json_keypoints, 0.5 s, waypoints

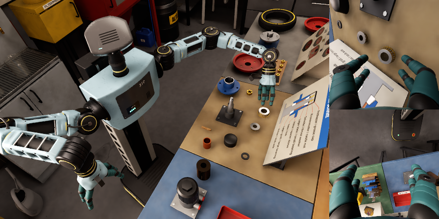R 318 -352 256, 0 0 -100, 0 100 0, 112, tips 19 -66 131, 19 66 131, -19 66 131, -19 -66 131. L 509 467 68, 26 -42 -87, -47 73 -50, 70, tips 19 44 132, 19 -42 132, -19 -42 132, -19 42 132. Base. Camera 736 -374 951, -51 42 -75, 74 66 -13
{"right": {"points": [317.9, -351.6, 375.8, 317.6, -417.5, 255.8, 317.6, -285.8, 255.8], "thumb": [18.6, -65.9, 131.2], "index": [18.6, 65.7, 131.2], "middle": [-18.6, 65.7, 131.2], "ring": [-18.6, -65.7, 131.2]}, "left": {"points": [477.3, 517.3, 172.6, 487.6, 499.6, 46.1, 530.0, 434.0, 90.7], "thumb": [18.6, 44.5, 131.5], "index": [18.6, -41.6, 131.7], "middle": [-18.6, -41.7, 131.5], "ring": [-18.6, 41.7, 131.5]}, "base": [0.0, 0.0, 0.000]}

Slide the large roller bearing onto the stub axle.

{"right": {"points": [318.3, -352.2, 375.6, 317.9, -417.9, 255.5, 317.9, -286.2, 255.7]}, "left": {"points": [518.3, 451.8, 164.4, 492.2, 491.5, 44.3, 543.8, 411.1, 44.4], "thumb": [18.5, 46.1, 131.4], "index": [18.6, -45.7, 131.4], "middle": [-18.6, -45.9, 131.2], "ring": [-18.6, 45.6, 131.3]}, "base": [-0.1, 0.1, 0.000]}
